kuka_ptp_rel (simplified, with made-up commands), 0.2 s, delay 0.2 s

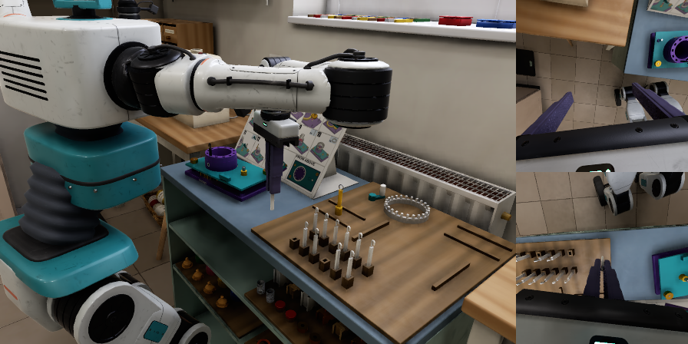R joints 104 78 -108 138 -91 86 -93, 298 -296 840, -1 -1 -100, 47 88 -1, 7. L joints -22 128 32 108 125 -84 34, 399 324 1007, 0 0 -100, 0 -100 0, 128. Torso joints 285. Base. Camera -358 -750 1236, 73 55 -41, 61 -79 1

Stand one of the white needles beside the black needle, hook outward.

R: PTP_REL {A1 0.01, A2 -12.15, A3 1.91, A4 -4.72, A5 2.45, A6 -0.79, A7 13.61}
R: GRIP(0.4)
L: PTP_REL {A1 0.10, A2 0.01, A3 0.03, A4 0.01, A5 0.05, A6 -0.08, A7 0.03}
